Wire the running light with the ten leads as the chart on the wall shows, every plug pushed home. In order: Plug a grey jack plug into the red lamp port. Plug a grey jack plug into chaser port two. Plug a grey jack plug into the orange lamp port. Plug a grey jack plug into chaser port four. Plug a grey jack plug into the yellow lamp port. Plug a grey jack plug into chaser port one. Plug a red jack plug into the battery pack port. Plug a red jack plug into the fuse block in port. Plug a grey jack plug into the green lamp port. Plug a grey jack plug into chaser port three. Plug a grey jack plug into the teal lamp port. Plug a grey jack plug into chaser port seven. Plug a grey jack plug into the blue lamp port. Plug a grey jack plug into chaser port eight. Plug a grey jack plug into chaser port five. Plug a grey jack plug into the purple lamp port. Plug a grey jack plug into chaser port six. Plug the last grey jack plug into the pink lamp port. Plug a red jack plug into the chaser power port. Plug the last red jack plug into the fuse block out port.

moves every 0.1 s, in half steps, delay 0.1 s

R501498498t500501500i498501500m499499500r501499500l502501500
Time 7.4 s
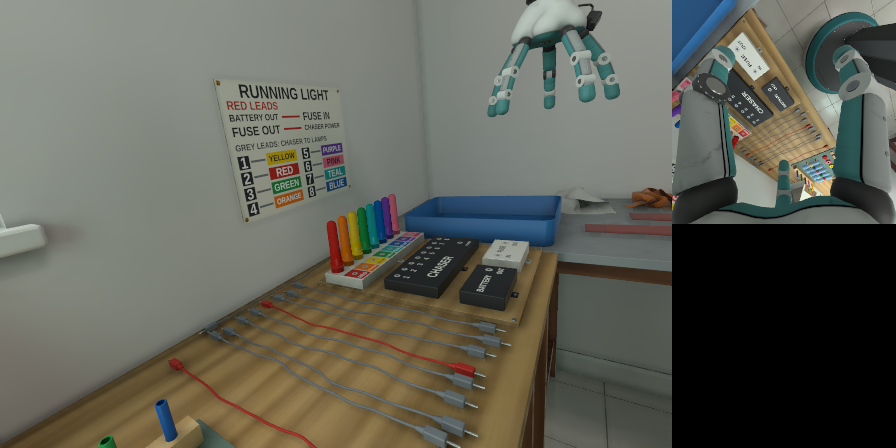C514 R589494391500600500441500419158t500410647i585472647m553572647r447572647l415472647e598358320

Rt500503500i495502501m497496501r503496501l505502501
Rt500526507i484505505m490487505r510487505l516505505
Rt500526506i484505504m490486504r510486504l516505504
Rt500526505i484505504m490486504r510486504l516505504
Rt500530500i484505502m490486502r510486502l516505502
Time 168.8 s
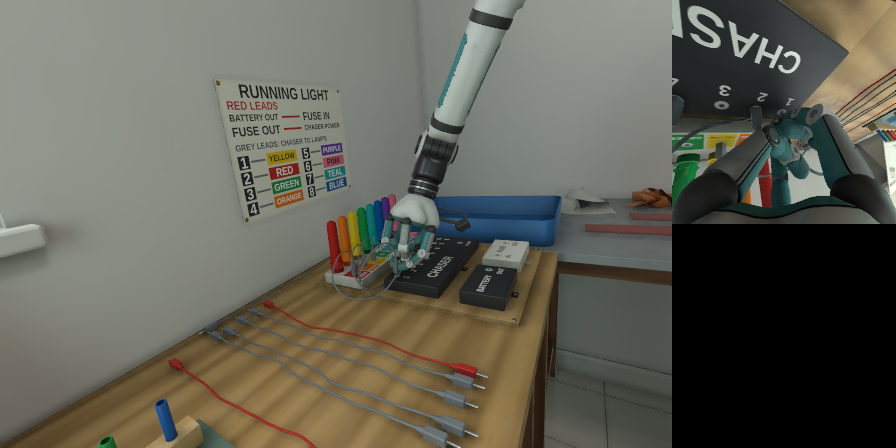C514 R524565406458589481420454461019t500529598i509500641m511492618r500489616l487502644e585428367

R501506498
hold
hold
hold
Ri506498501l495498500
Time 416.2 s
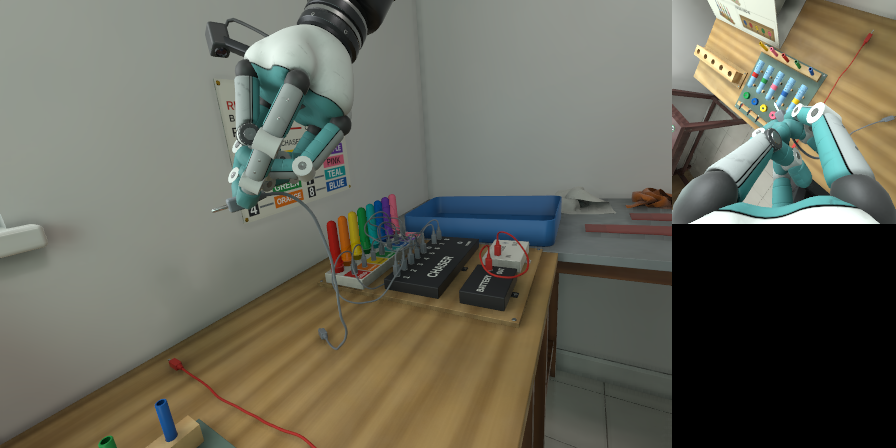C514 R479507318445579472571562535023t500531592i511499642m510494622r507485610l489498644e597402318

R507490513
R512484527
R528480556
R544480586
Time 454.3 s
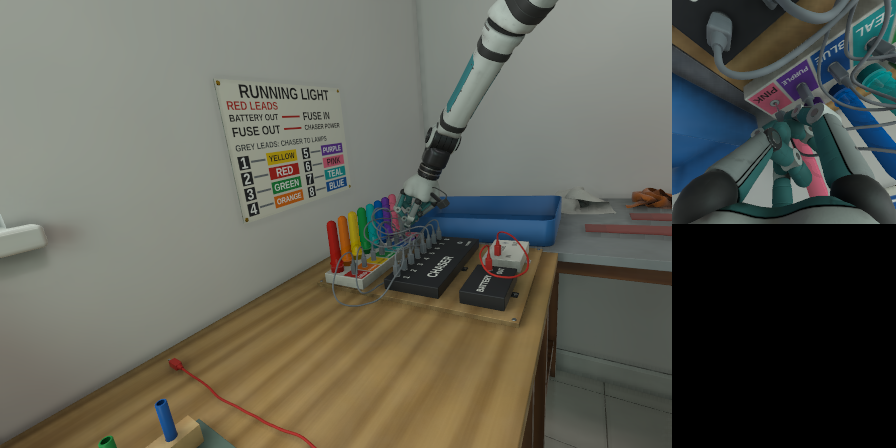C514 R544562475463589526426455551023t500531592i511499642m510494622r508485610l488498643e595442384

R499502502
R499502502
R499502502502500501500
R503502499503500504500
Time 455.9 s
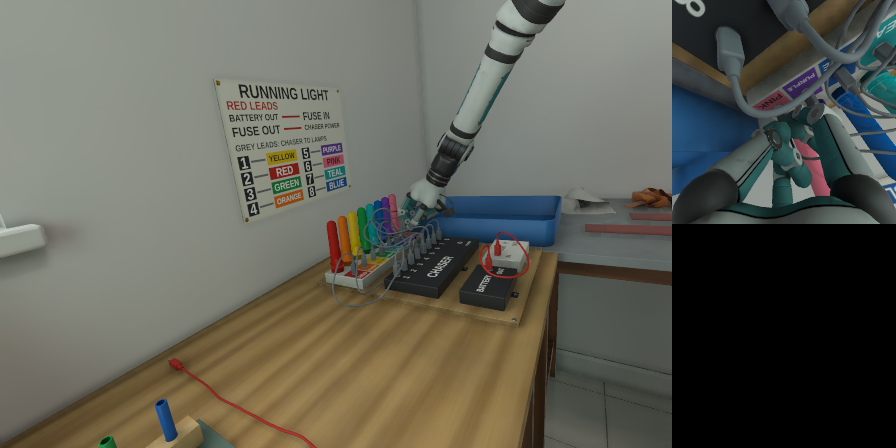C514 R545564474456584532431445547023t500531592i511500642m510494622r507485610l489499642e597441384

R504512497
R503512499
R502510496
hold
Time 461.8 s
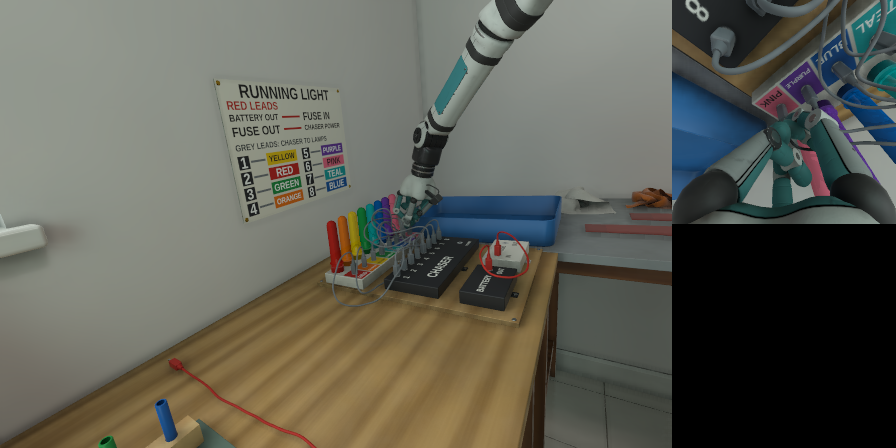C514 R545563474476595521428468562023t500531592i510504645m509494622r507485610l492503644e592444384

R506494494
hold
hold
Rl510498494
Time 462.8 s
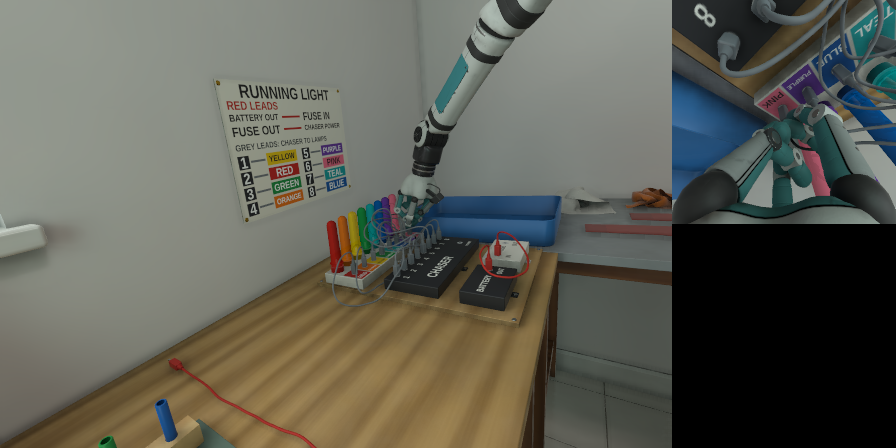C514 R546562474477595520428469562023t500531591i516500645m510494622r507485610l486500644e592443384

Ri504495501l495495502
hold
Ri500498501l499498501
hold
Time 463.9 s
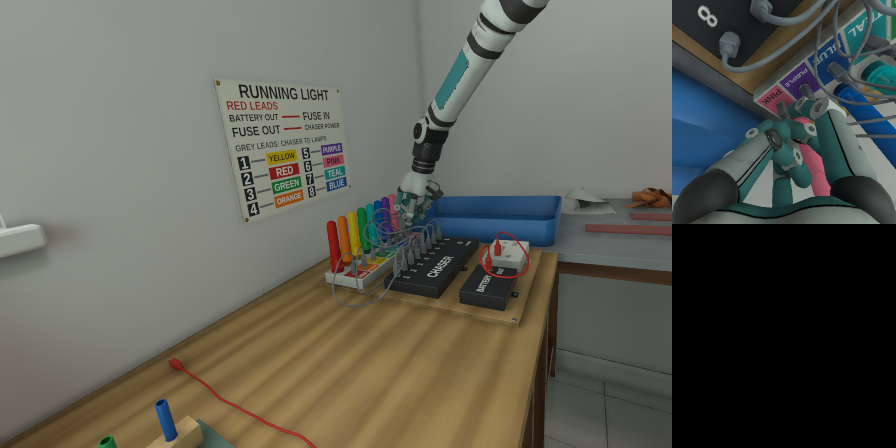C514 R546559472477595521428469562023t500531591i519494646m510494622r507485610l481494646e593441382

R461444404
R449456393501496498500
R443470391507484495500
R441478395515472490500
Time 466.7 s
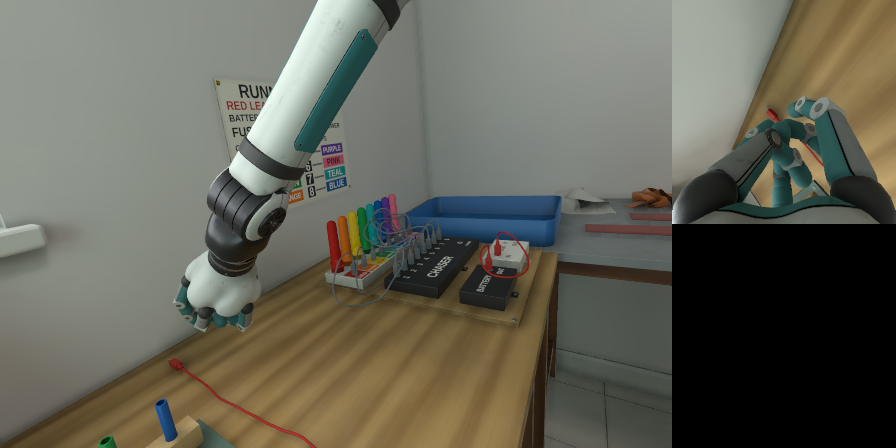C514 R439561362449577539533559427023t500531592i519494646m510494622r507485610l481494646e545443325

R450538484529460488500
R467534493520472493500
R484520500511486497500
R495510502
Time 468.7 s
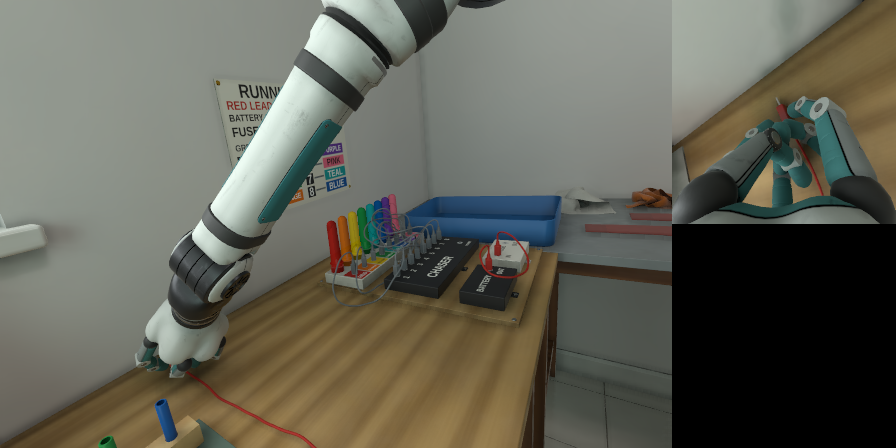C514 R426574359445574540560568457023t500531592i519494646m510494622r508485610l481494646e537461324

R500506504
hold
Ri500500501
Rl500500501
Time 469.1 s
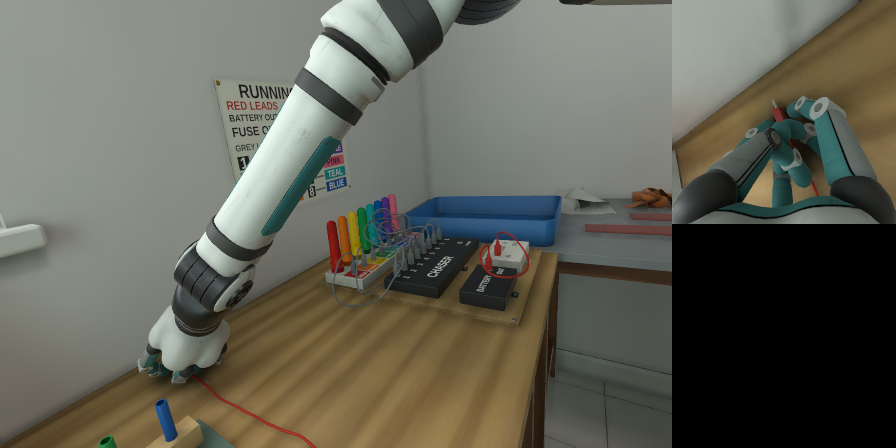C514 R425577360444573539559569458023t500531592i519493647m510494622r507485610l481494647e537464325

hold
Ri501501501
hold
Ri501501500l499500500
Ri501502499
Ri502502499l499500499
Ri502502499
R504496500
hold
Ri500501501
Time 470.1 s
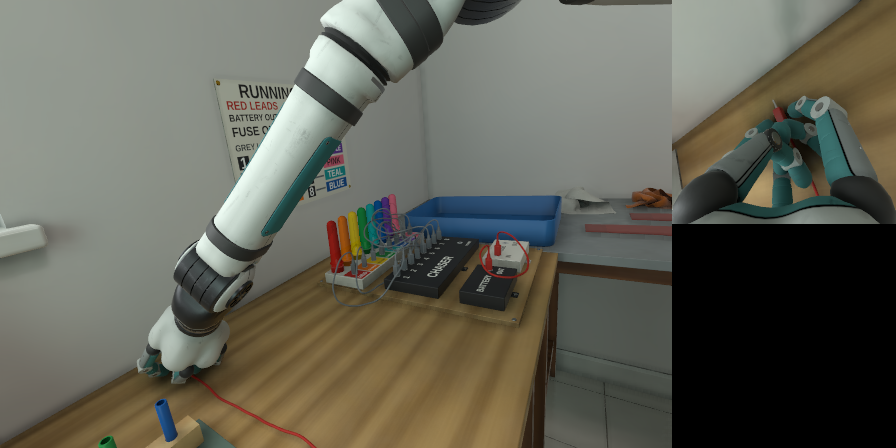C514 R425576360444573539559568458023t500531591i520495646m510494622r507485610l480494646e537463325

Ri499500501l500500501
R502498501i498498501
Ri497497501
hold
Ri498499500l501500500
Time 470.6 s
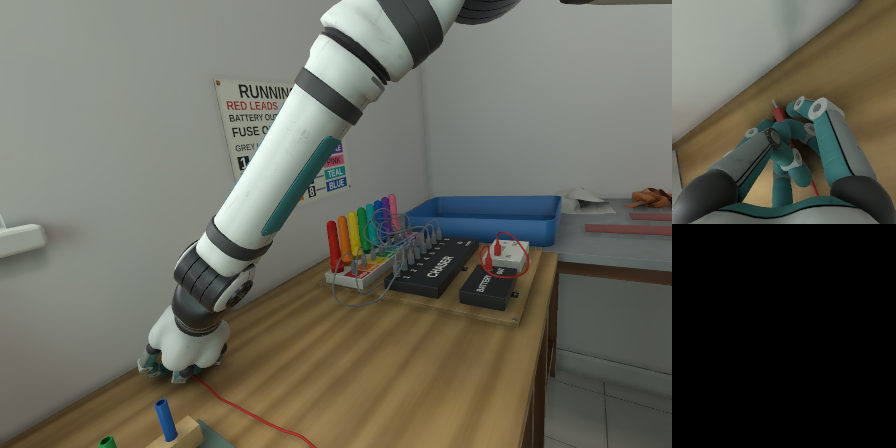C514 R425577360444573539559568458024t500531592i519492647m510494622r508485610l480493647e537464325

Ri500501499l501501499
R503496499i501502499l502501499
Rl501501500
Ri502501500
R504496502i501500500l499500500
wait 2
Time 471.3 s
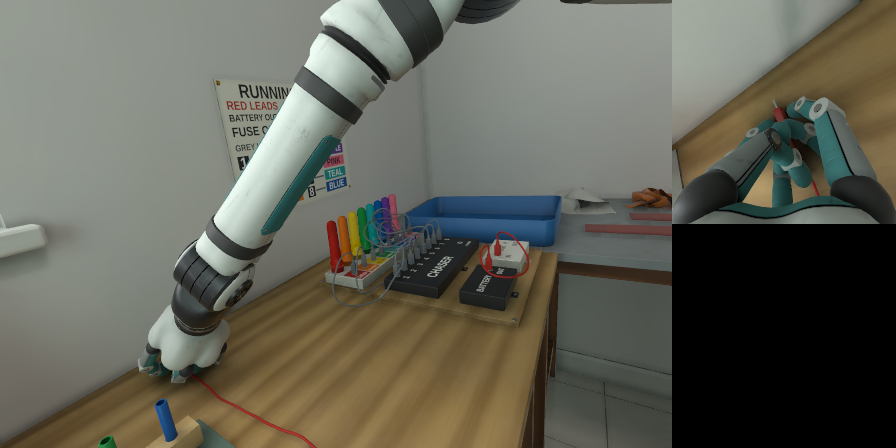C514 R425576360444573539559568458023t500531592i519494647m510494622r508485610l481494647e537463325

hold
Ri493502500l507502500
Ri487504493l513504494
Ri486504493l514504493
Ri487504492l513504492
Ri487504491l513503491
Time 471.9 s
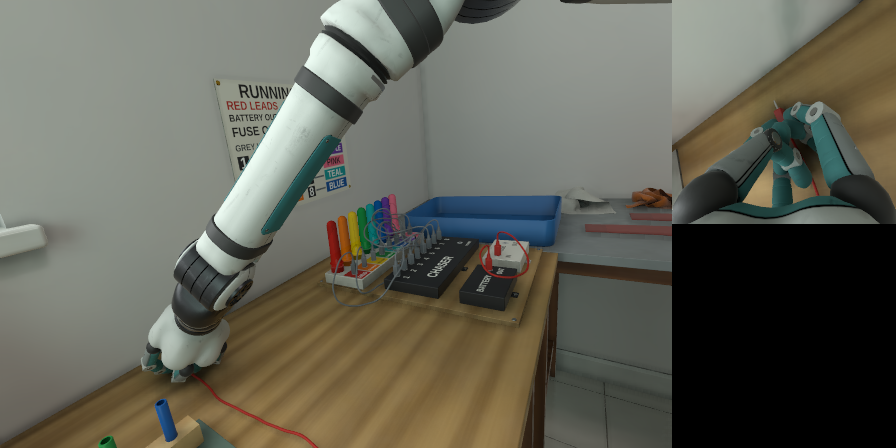C514 R425576361444573539559568458023t500531591i512497644m510494622r507485610l488497644e537463325

Ri487503491l514502491
Ri487501492
Rl513500492
hold
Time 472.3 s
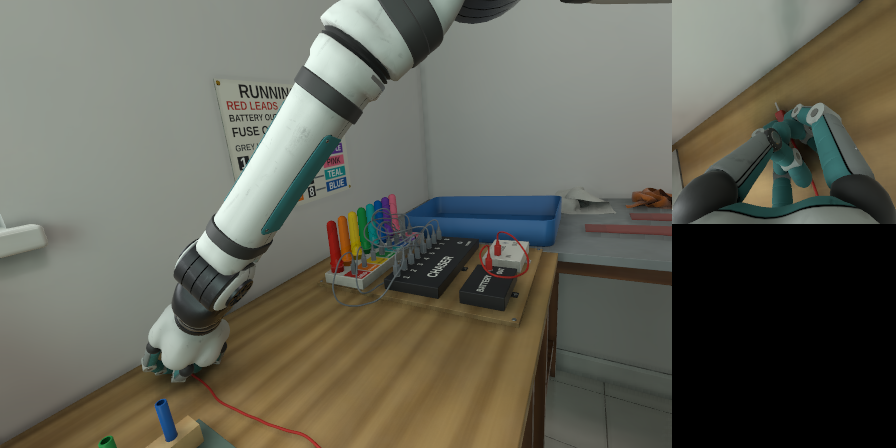C514 R425576361444573539559568458024t500531592i511499643m510494622r508485610l489499643e537463325

hold
R506484501
R513468505500504500500
R532446517497520496500
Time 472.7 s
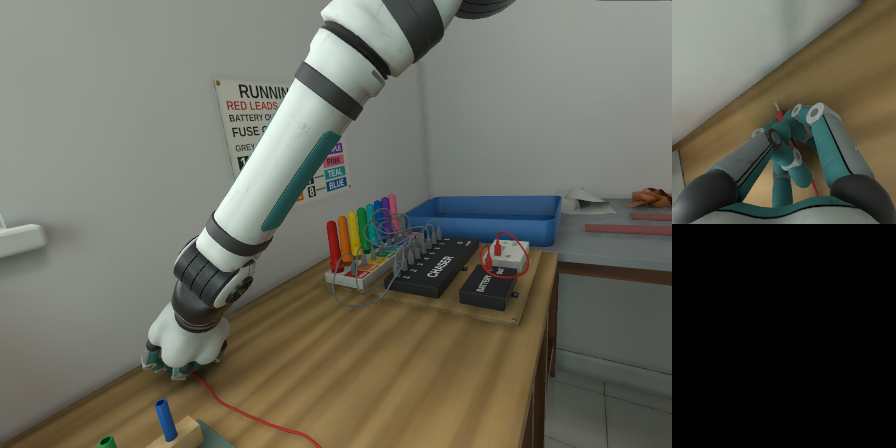C514 R425574361444573540559569458023t500531591i511499643m510494622r507485610l489499643e537462325

R550432530493536492500
R566428538490548490500
R578434545487556486500
R585442549485558485500
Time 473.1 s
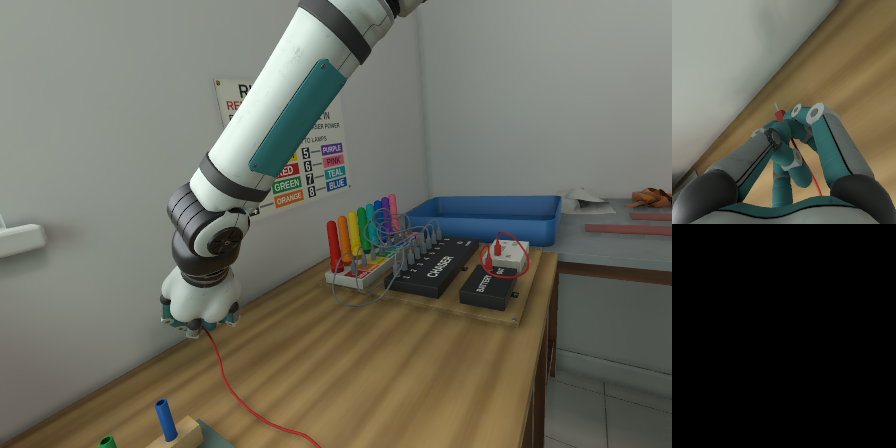C514 R437561368460578549548563439023t500531592i511499643m510494622r508485610l489499643e541451325

R590450549483558486500
R592456552478558486500
R593458555474556488500
R595462556474554490500
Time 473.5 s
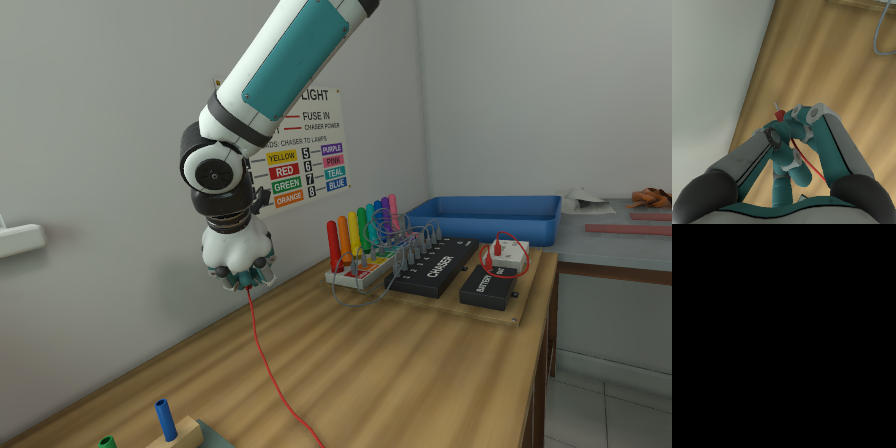C514 R456551378489587548523549416023t500531592i511499643m510494622r508485610l489499643e547442329

R596466557473552492500
R600472559472552494500
R602476560471552498500
R602480560470550502500
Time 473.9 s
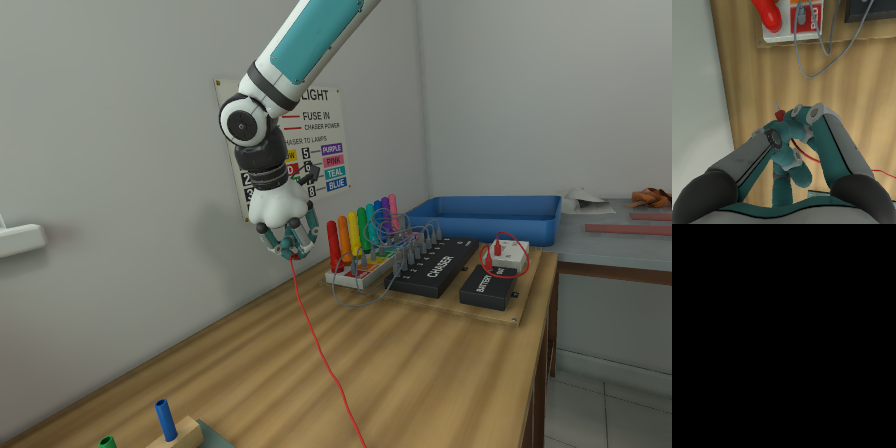C514 R477545390508595529490530405023t500531592i511499643m510494622r507485610l489499643e554436338

R603484561469548503500
R603486561469548506500
R603490561471546512500
R606494560474546515500
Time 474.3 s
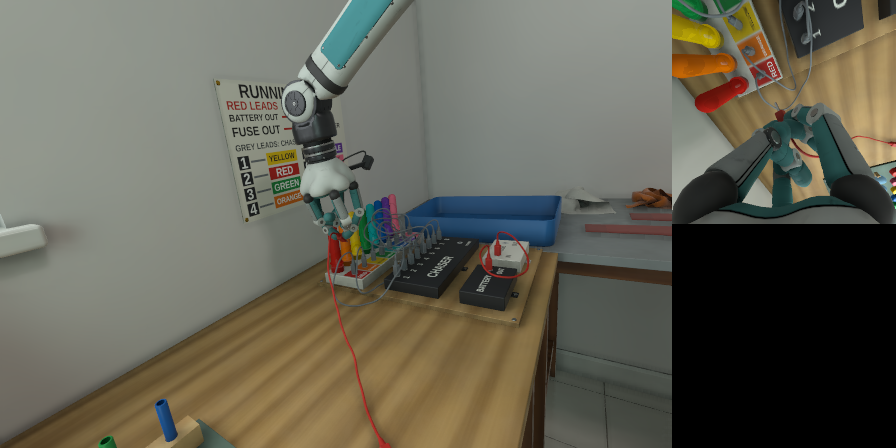C514 R499542402509599504455508411024t500531592i511499643m510494622r508485610l489499643e565430349

R606498560475546516500
R607500558476544519500
R607506558480544521500
R605510557483544523500
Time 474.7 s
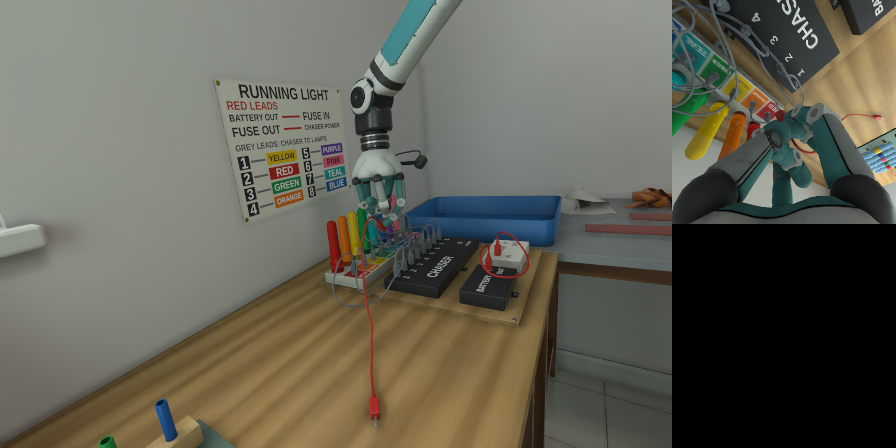C514 R521542414494599485429485431023t500531591i511499643m510494622r507485610l489499643e579424358

R605514557487544525500
R606516556488544526500
R606522553493546526500
R604528552496546525500
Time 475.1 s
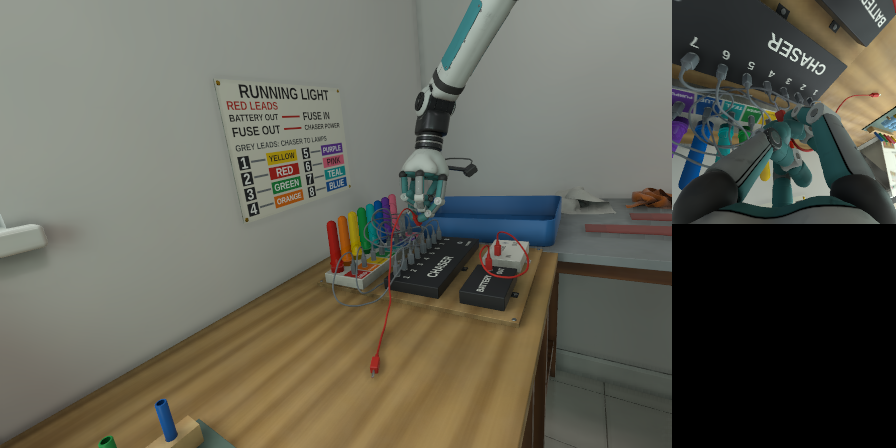C514 R542546427470593481415465460024t500531592i511499643m510494622r508485610l489499643e594422366

R602532551498544524500
R596538550499538522500
R587542545502532517500
R568542535501520510500
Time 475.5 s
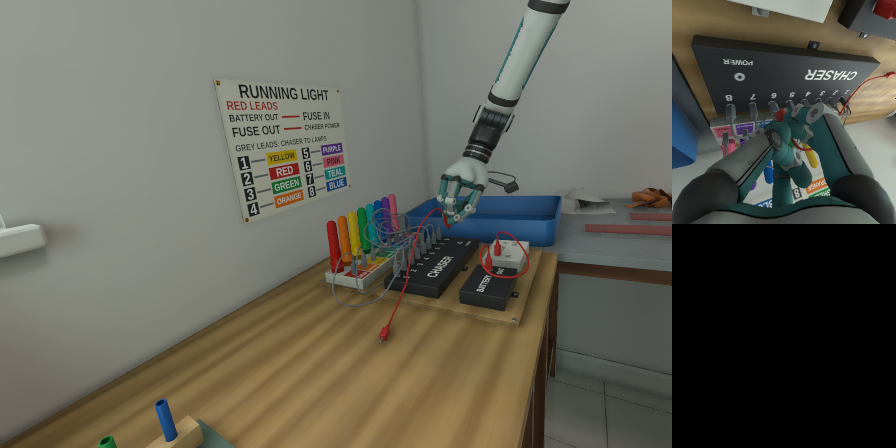C514 R563553438450586492415449488023t500531591i511499643m510494622r507485610l489499643e607424374

R547538523
R521526511
R507512504
hold
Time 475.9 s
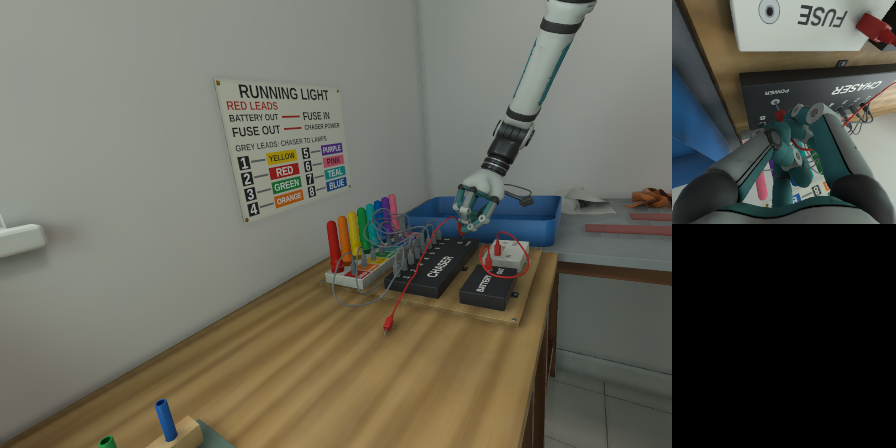C514 R571561443447585496416447492024t500531592i511499643m510494622r508485610l489499643e613430380

hold
R499498497
hold
hold
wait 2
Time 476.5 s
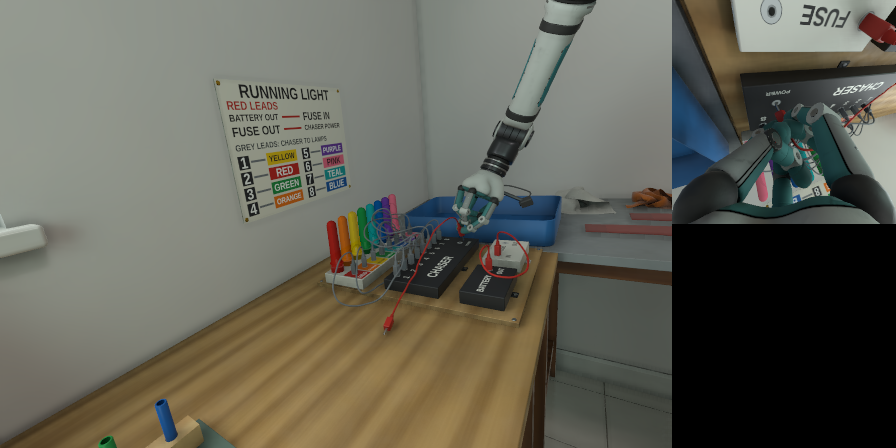C514 R571561443447585496416447492024t500531592i511499643m510494622r508485610l489499643e613430380

hold
R500498496
R498498495
hold
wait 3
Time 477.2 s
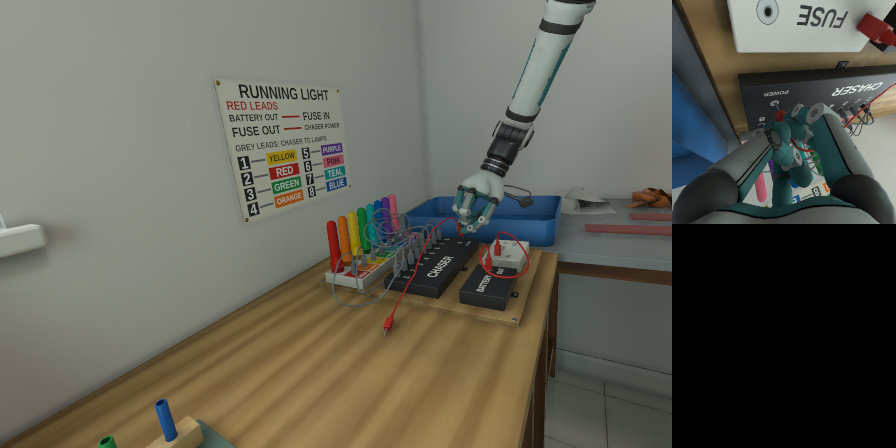C514 R571561443447585496416447492023t500531591i511499643m510494622r507485610l489499643e613430380

R500498500500510500500
R498498499500520500500
R496498498502524501500
R496498498502524501500
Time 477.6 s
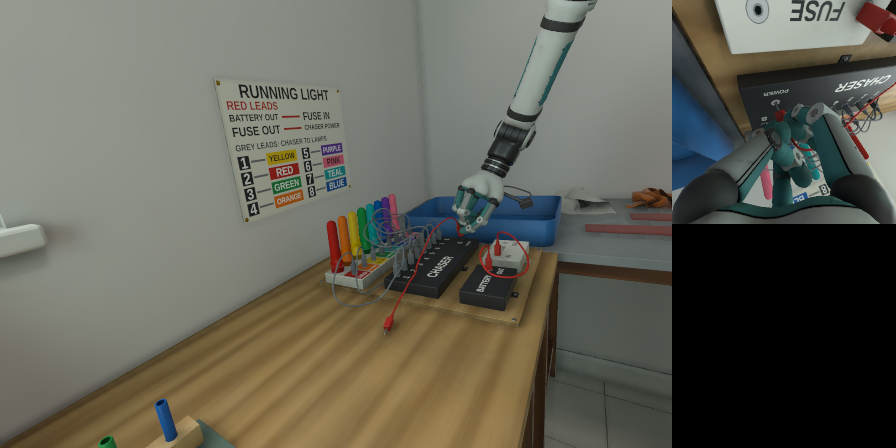C514 R570561443447585502415447502024t500531592i511499643m510494622r508485610l489499643e612428378

R496502500
R495504502500504500500
R495504502
R495502502
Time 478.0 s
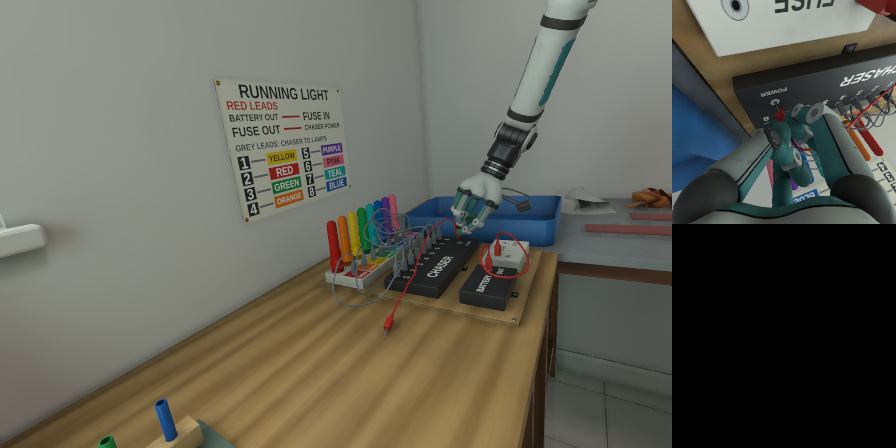C514 R569562444447585505416447507023t500531591i511499643m510494622r507485610l489499643e612428378

R496502500
R496502500
R501502498501500503500
R506502497501500507500
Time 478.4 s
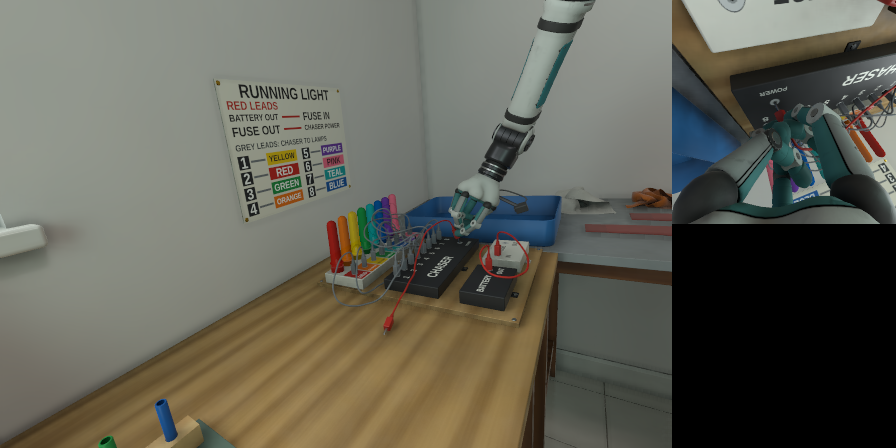C514 R568563444447585506416447507023t500531592i511499643m510494622r507485610l489498643e611429379

R511504497501500510500
R514504496502500513500
R511504497501500510500
R508502498501500507500
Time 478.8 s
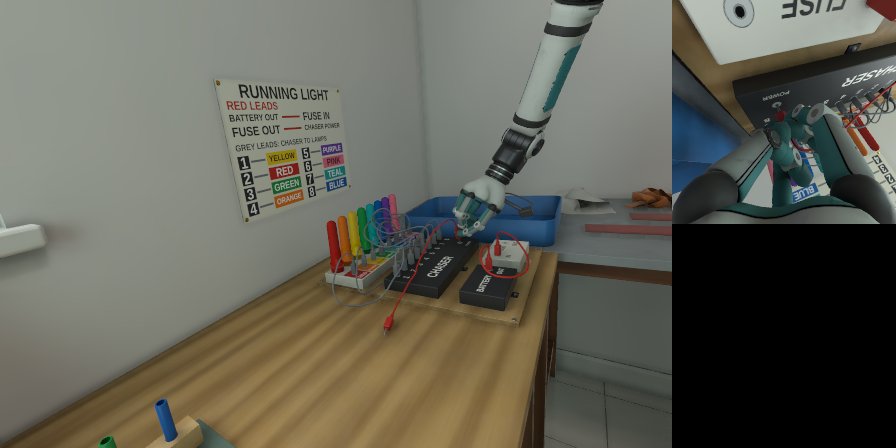C514 R570563444440580506420440507024t500531592i511499643m510494622r508485610l489499643e614431380

hold
hold
hold
R501504498
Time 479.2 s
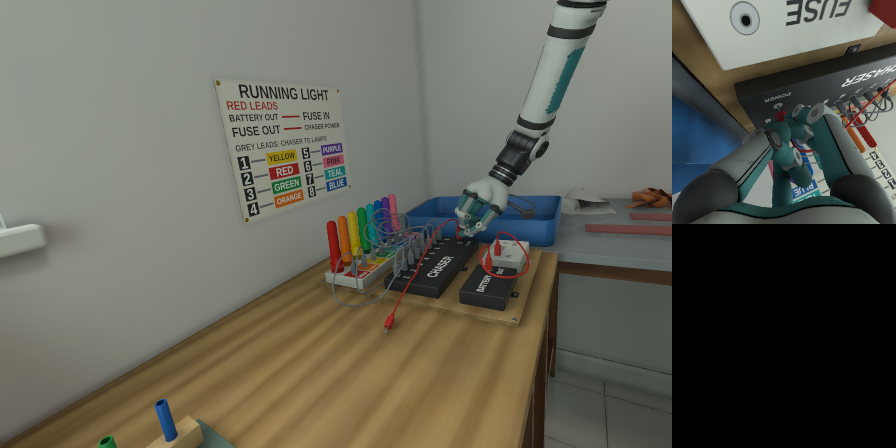C514 R571563444439579506421439507023t500531592i511499643m510494622r507485610l489499643e615431381

R502508496
R502510496
R501512498
R500510500
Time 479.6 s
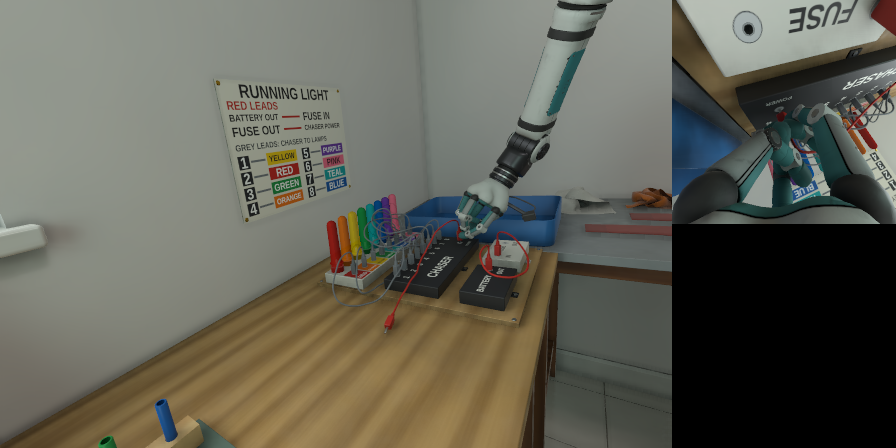C514 R571565444439579506421439507024t500531592i511501642m510494622r508485610l489500642e615432382

R501508498
hold
R499506497
hold
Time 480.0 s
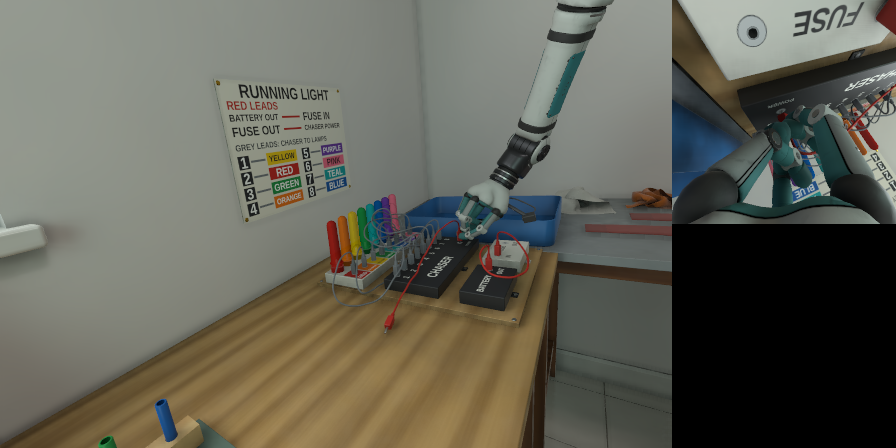C514 R571566444439579507421439507023t500531592i511501642m510494622r507485610l489501642e615432382

hold
Ri506498500l494498500
hold
Ri506498500l494497500
Ri506497500l494497500
Ri507495503l493495503
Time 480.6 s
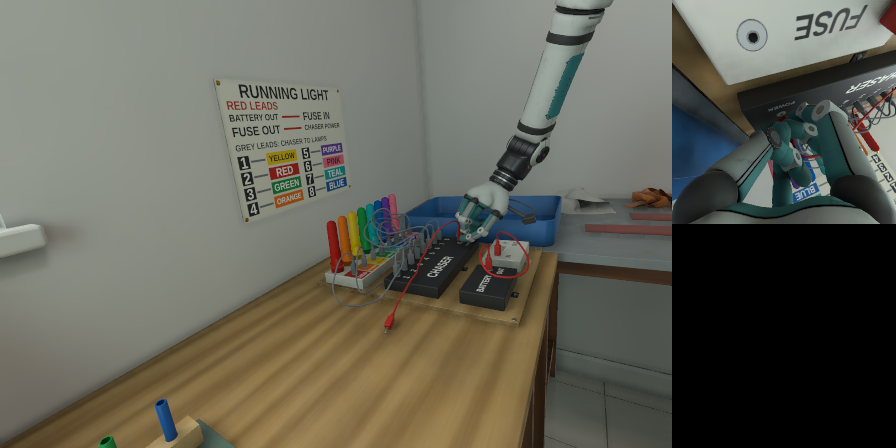C514 R571567444439579506421439507024t500531592i516500641m510494622r508485610l484499641e615433382

Ri504495504l496496504
Ri499497503l501497503
Ri498498502l502499502
Ri499499502l502499502
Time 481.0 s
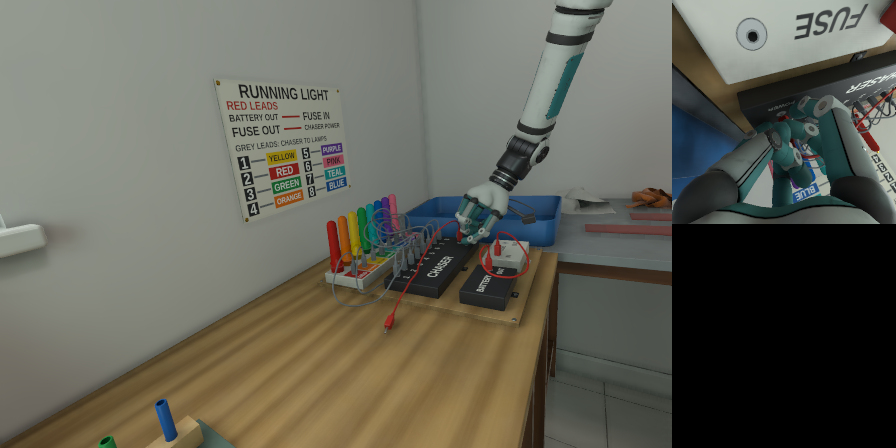C514 R571566444439579506421439507023t500531591i521495645m510494622r507485610l479495645e615433382

Ri500499501
hold
Ri500499501
Rl500499500
R499494497498502492500
R495490497497504480500l499498500
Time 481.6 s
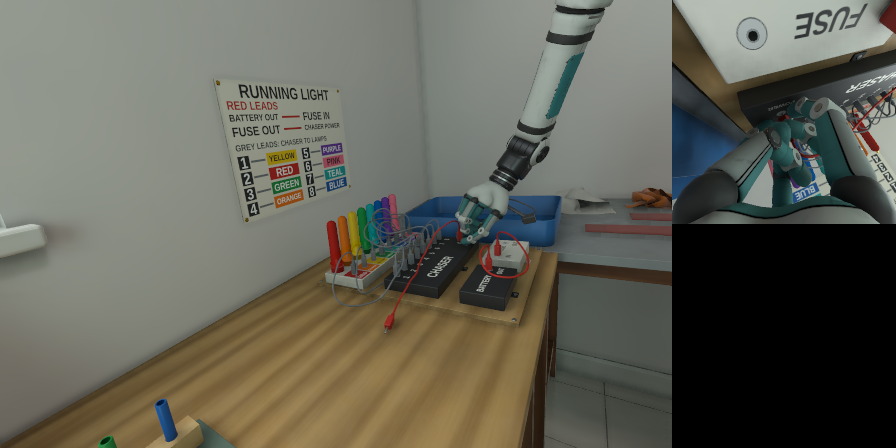C514 R571566443440579506421439507023t500531592i519494647m510494622r508485610l481494647e614432382

R490482497497506469500l499499500
R489478499494506460500
R488476500493506458500l500501500
R490478501493506458500
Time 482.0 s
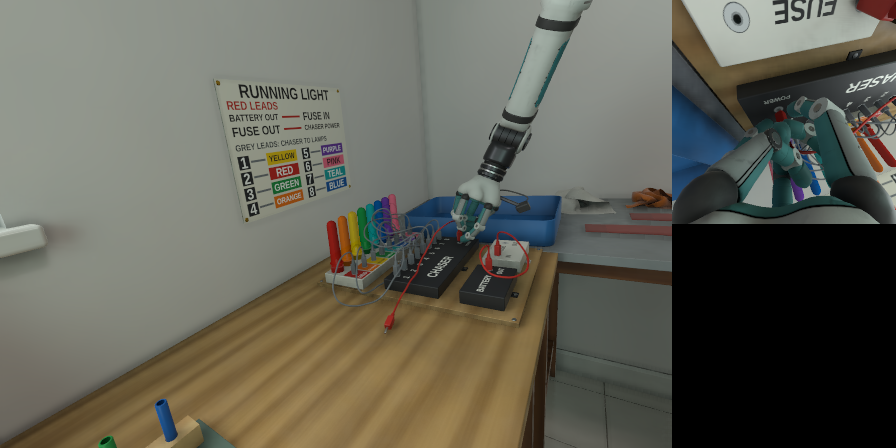C514 R570563443461592505409460512023t500531592i519493647m510494622r507485610l480493647e607427376

R492480502496506466500
R496486500497504476500
R498492499499502486500
hold
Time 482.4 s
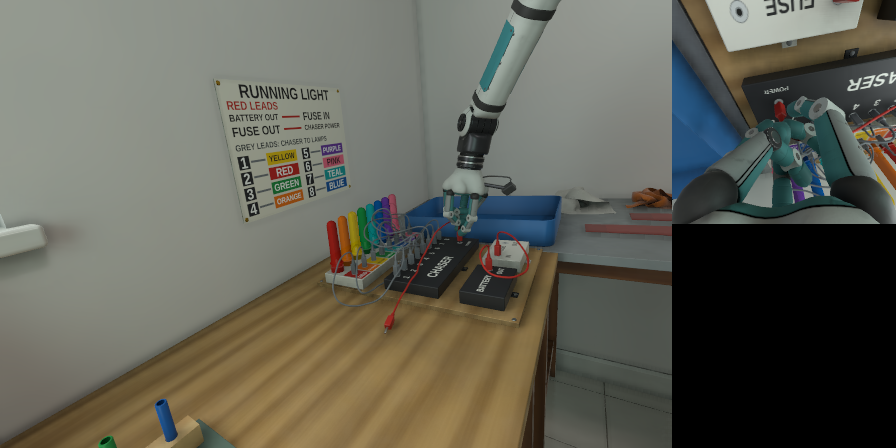C514 R568560444480598503403480516024t500531592i519493647m510494622r508485610l480494647e602426374

hold
hold
Ri493503499l507502500
hold
Ri492503499l507502500
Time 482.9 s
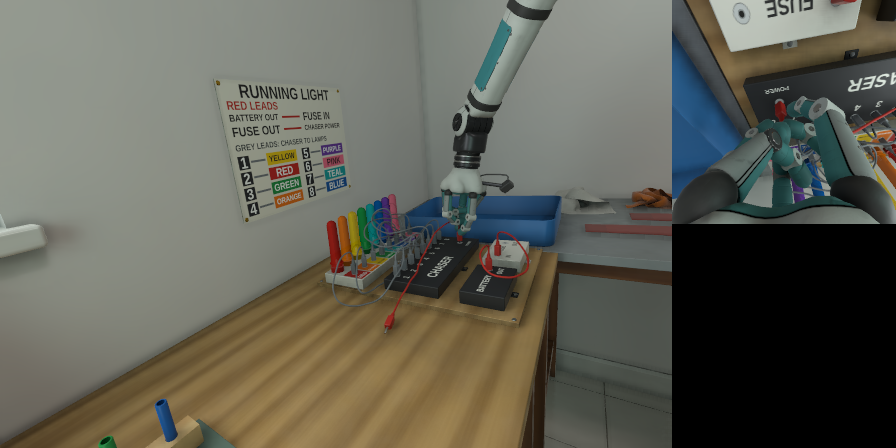C514 R568560444483599503403483516023t500531591i518494647m510494622r507485610l481494647e602426374

Ri491503497l509503497
Ri490503496l510504496
Ri490503495l511504495
Ri489503495l511503494
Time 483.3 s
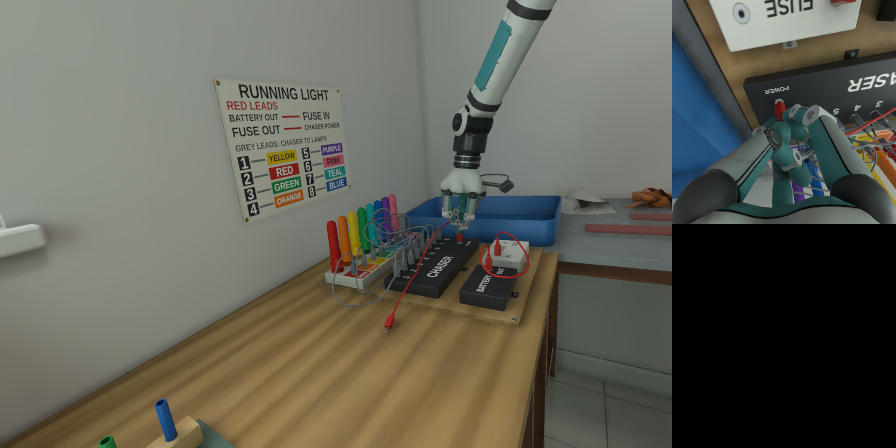C514 R568560444483599503403483516024t500531592i509497645m510494622r508485610l490497646e602426374

Ri488503494l512503493
Ri487502492
Ri486501491
Ri485500491
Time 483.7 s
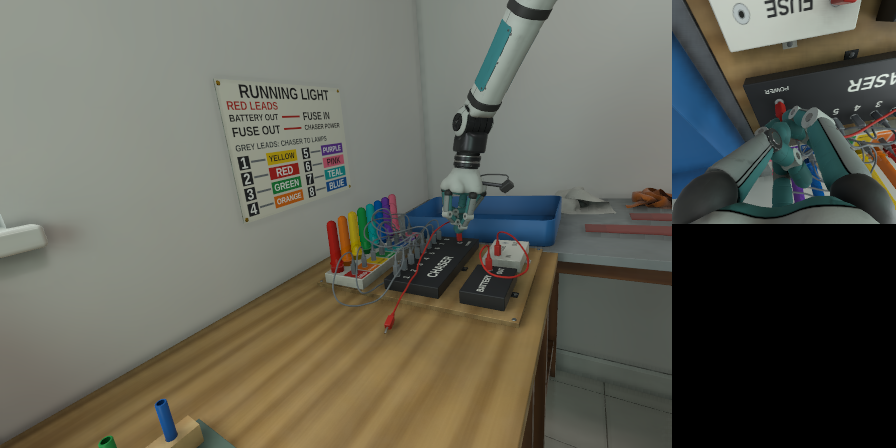C514 R568560444483599503403483516023t500531591i509499646m509494622r507485610l491499646e602426374

Ri485499491
hold
R501502498
R504506497
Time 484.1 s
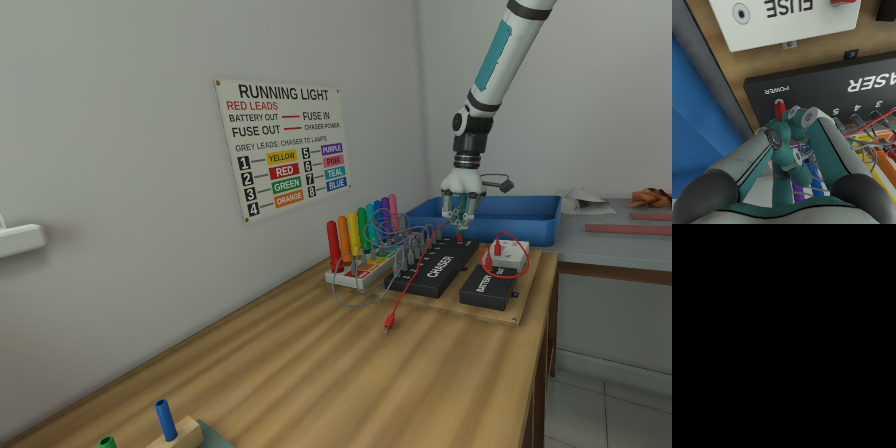C514 R568560444483599503403483516023t500531592i508498645m509494622r508485610l491499646e602426374

R505512496499500502500
R505516496
R505518496500500500500i488503493
R505522496i488503492
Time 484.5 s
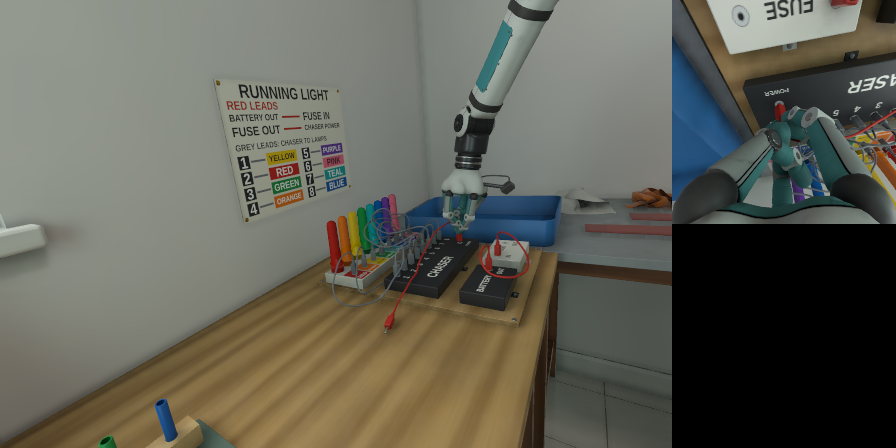C514 R569561443482598503403482517023t500531591i507498644m509494622r507485610l490501646e602426374

R503522495i487501492
R503516495i486500491
R505518496i486498492
R506518497i486496492
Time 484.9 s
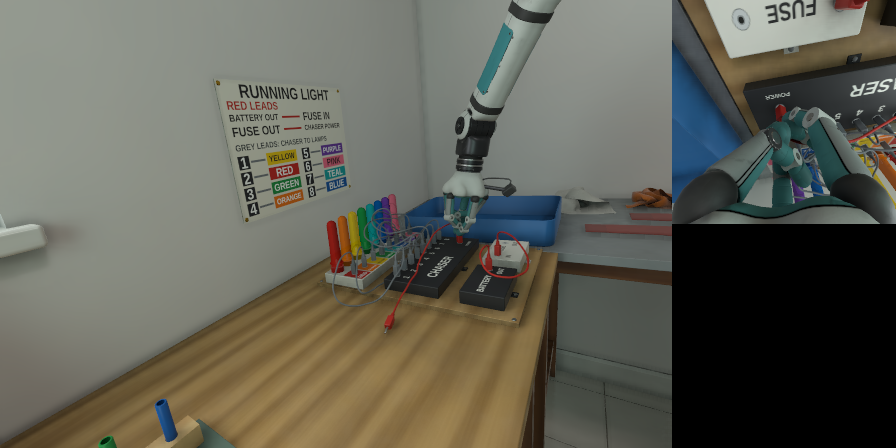C514 R569562443482598503403482516023t500531592i507500644m509494622r507485610l490503645e602427374

hold
R505516496
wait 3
R505510496
R505506496
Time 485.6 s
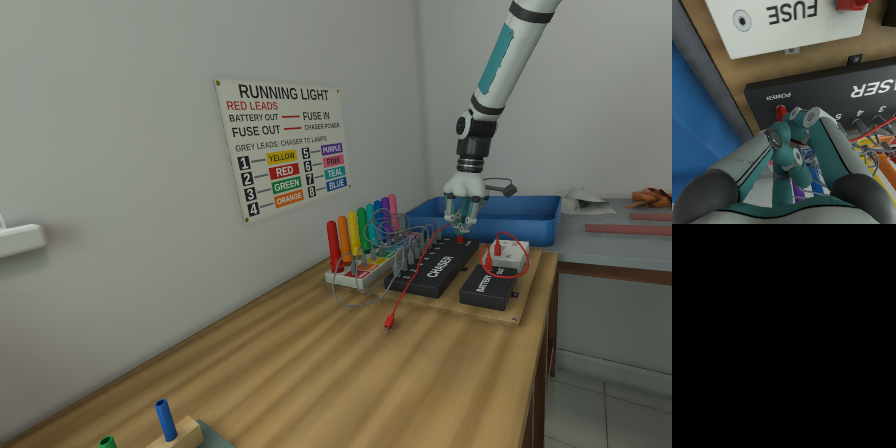C514 R570562443482598504403482516023t500531592i508500643m509494622r507485610l490504645e602427374

R505500496
R505496496
Ri491501497
Ri492502498
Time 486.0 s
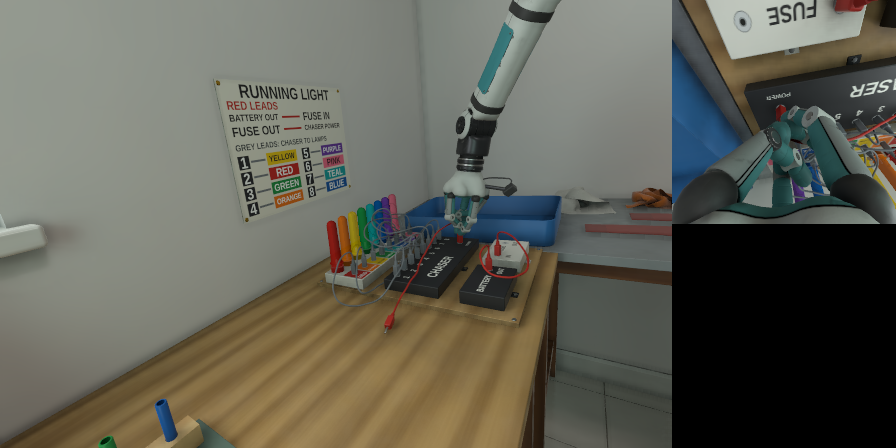C514 R570562443482598503403482516023t500531592i507497644m509494622r508485610l490503645e602426374

hold
Ri489502494
Ri505498500l494498500
Ri506497501
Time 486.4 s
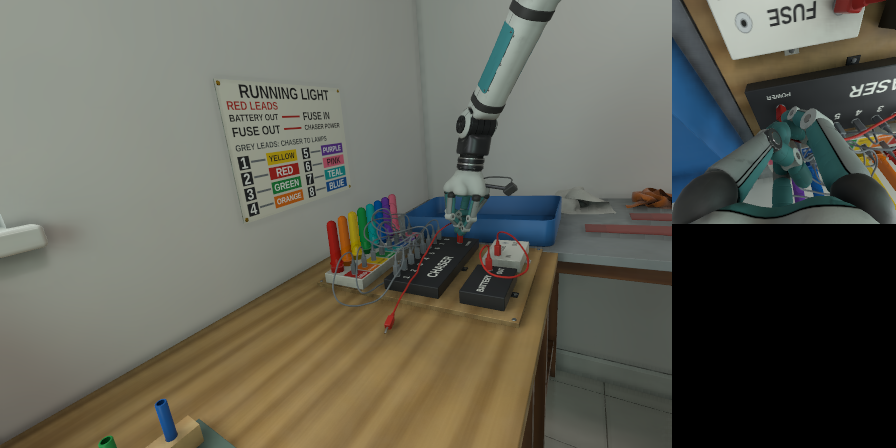C514 R570562443482598503403482516023t500531591i507498646m509494622r507485610l490503645e602426374

Ri506497501l493498501
Ri507498500l494498500
Ri507498500l494495500
Ri506498501l496494501
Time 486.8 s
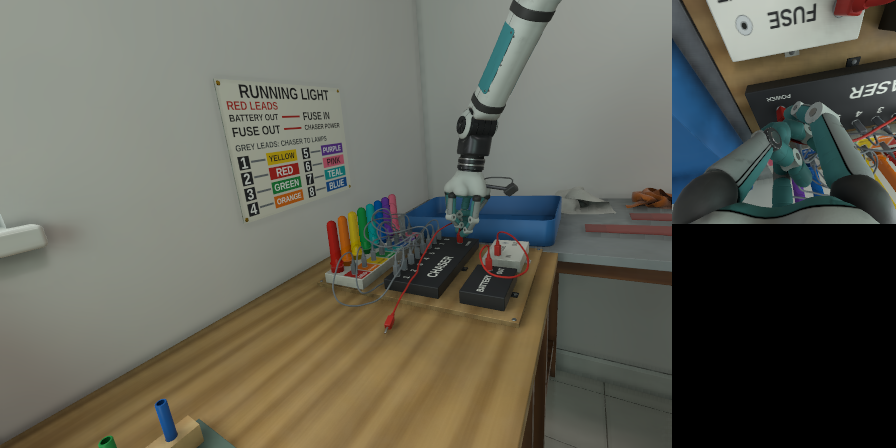C514 R570562443483598503403482517024t500531592i514495646m510494622r508485610l483501645e602426374

Rl498495501
Rl500497501
hold
hold
R502484496500502500500
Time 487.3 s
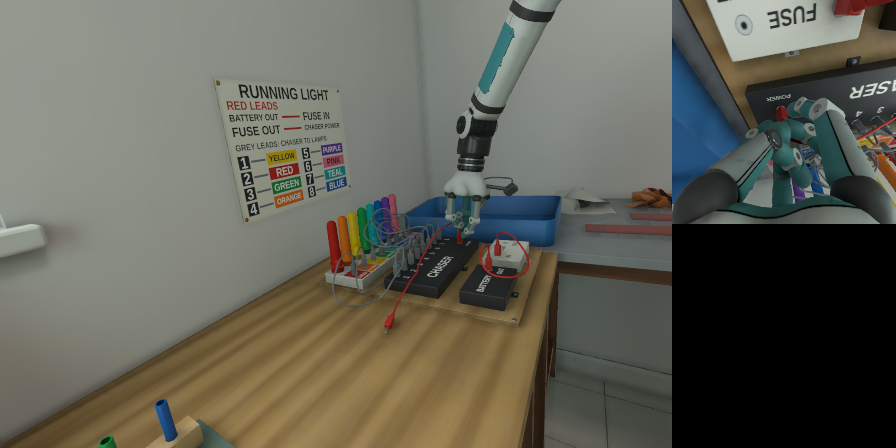C514 R570562443483598503403482517023t500531591i519494647m510494622r507485610l480495646e602426374

R501468494497506501500
R492444482492518502500
R481428467484534505500l500499500
R467430448477546504500
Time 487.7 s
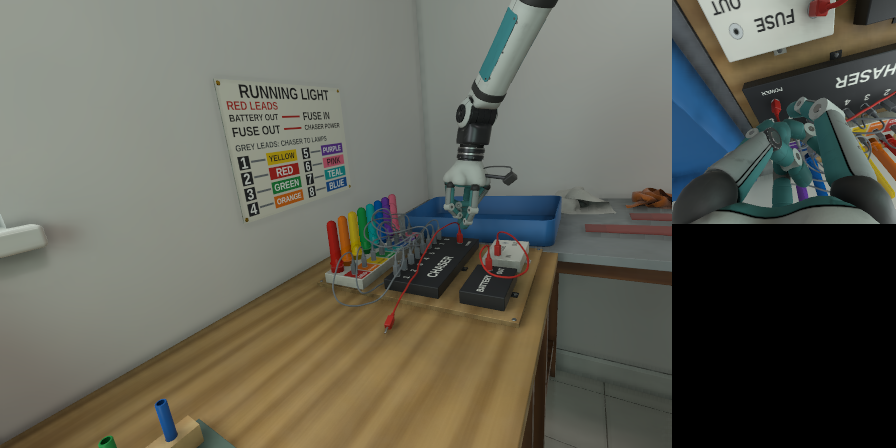C514 R569554440482598501405482527024t500531592i519494647m510494622r508485610l481494646e603423371

R452444433473552504500
R443462425471554503500
R440474422470554502500
R437486423469552499500
